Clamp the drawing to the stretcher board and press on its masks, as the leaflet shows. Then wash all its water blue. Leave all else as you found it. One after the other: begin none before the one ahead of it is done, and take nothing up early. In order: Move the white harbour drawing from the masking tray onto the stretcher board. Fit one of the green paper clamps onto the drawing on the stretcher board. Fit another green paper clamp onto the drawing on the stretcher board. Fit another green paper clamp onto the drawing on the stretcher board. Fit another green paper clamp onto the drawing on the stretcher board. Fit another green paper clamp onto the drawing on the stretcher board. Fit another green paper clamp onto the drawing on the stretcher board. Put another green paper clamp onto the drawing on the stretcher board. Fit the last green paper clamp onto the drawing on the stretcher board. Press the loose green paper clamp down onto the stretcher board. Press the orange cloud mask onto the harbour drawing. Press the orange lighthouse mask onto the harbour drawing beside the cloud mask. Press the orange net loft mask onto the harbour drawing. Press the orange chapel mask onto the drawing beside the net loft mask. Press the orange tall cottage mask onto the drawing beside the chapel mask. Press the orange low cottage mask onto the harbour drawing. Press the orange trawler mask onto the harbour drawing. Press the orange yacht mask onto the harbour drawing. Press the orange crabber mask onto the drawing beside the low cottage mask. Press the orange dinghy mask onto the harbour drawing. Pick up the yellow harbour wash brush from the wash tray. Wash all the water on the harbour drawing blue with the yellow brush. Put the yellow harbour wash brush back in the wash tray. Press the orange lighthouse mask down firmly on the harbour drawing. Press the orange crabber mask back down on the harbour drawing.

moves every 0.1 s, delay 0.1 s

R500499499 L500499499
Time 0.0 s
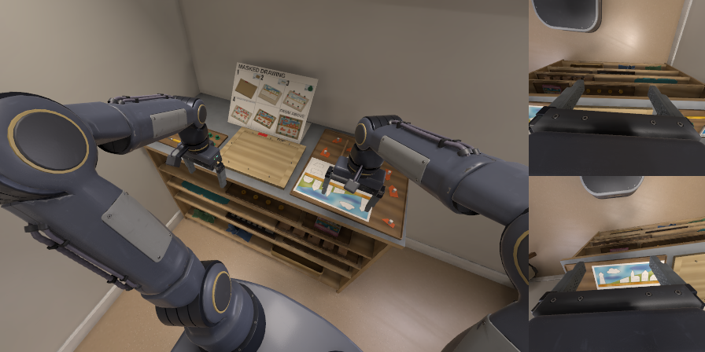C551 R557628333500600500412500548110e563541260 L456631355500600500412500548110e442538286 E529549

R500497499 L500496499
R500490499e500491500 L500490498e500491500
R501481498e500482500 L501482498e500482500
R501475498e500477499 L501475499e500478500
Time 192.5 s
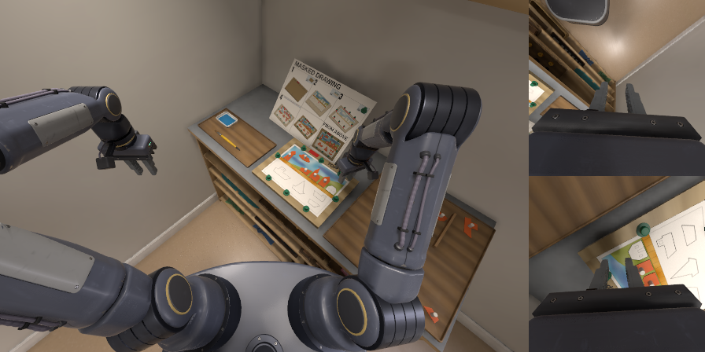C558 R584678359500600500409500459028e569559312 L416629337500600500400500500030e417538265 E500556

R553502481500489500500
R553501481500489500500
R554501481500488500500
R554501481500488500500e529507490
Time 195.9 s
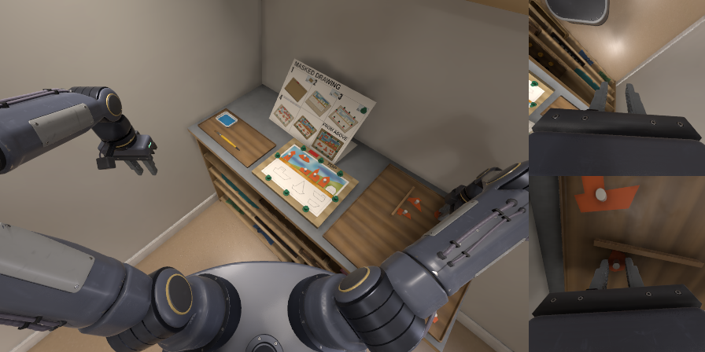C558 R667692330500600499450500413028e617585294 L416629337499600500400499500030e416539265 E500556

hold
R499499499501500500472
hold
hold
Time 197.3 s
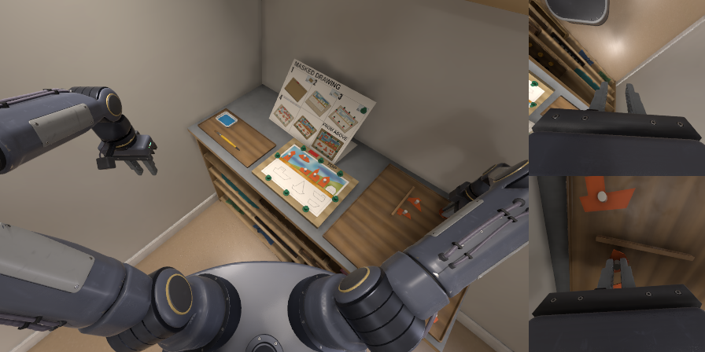C558 R665682330500600501446501416011e613576293 L416629337499600500400499500030e416538265 E500556

R455492511499537500500
R448498513499542500500
R448499513500543500500
R448500513500544500500
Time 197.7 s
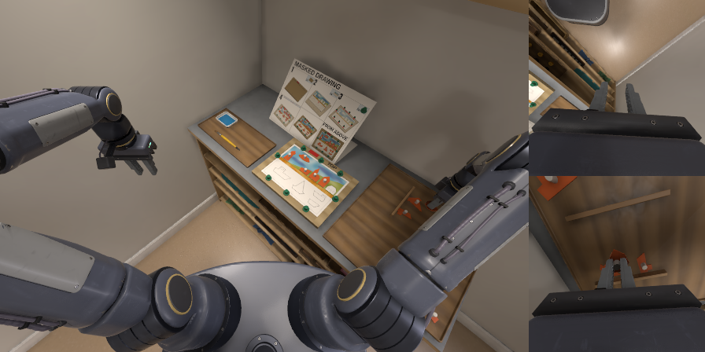C558 R647678335500600500410500455011e601566299 L416629337499600500400499500030e417538265 E500556

R447500514500544500500
R448500513500543501500
R447500513500544501500
R448501513500544500500
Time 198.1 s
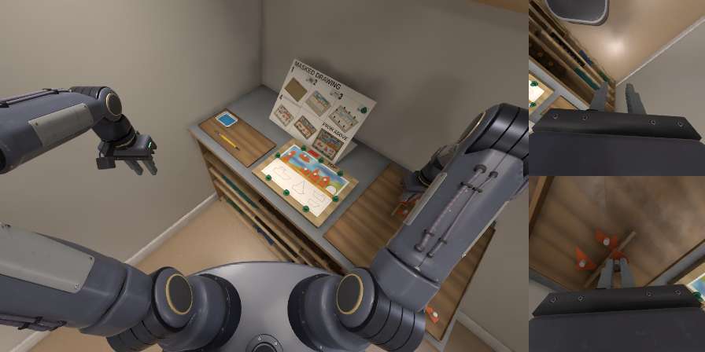C558 R625679342500600500402500519011e586561306 L416629337499600500400499500030e417538265 E500556

R448501514500544500500
R447500513500544501500e453497518
R447500513500544501500e451499516
R448500513500543500500
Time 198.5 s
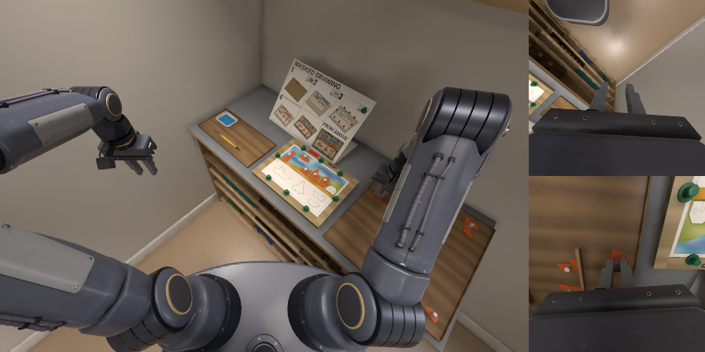C558 R602679348500600500433500574011e567559313 L416629337499600500400499500030e417538265 E500556

R448501514500543500500
R448501513500543500500
R448501513500543500500
R456500511500537500500
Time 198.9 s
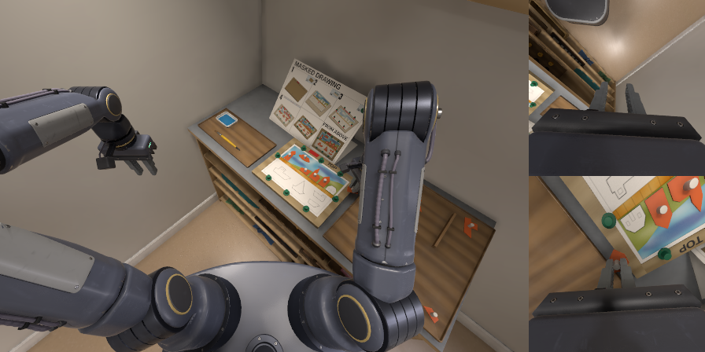C558 R580680354500600500491500600011e545561316 L416629337499600500400499500030e417538265 E500556

R466500509500529501500
R481500505500517501500
hold
R500500499501501500500
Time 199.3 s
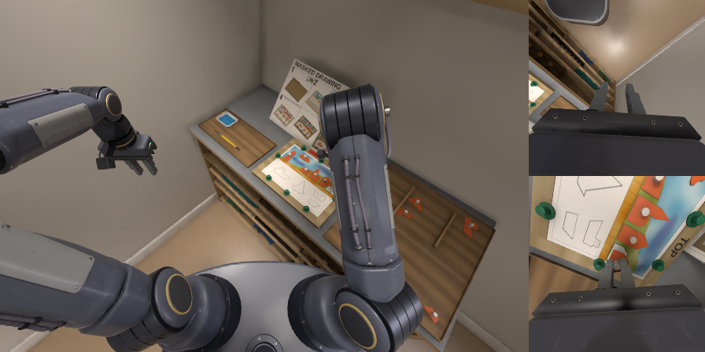C558 R568680357500600500526500597011e536563316 L416629337500600500400500500030e417538265 E500556

hold
R500499499500500500500
hold
hold
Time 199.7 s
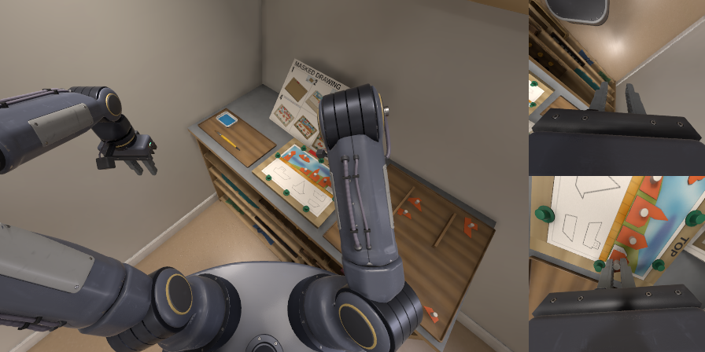C558 R568680357500600500526500596011e536563316 L416629337500600500400500500030e417538265 E500556

hold
hold
R501500499
R502500499
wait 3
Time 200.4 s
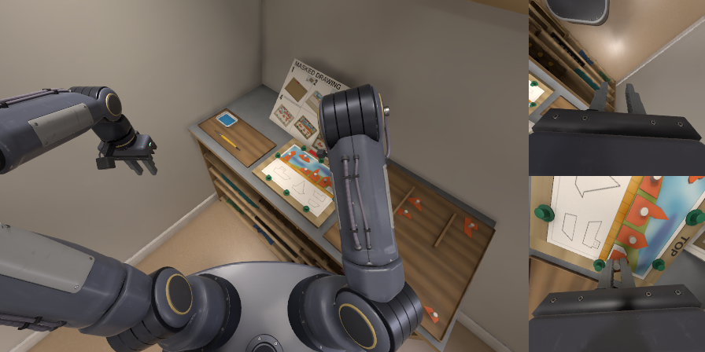C558 R568680357500600500526500597011e536563317 L416629337500600500400500500030e417538265 E500556

R500508499500499500500
R501517499
R501518499500499500500
R500514499
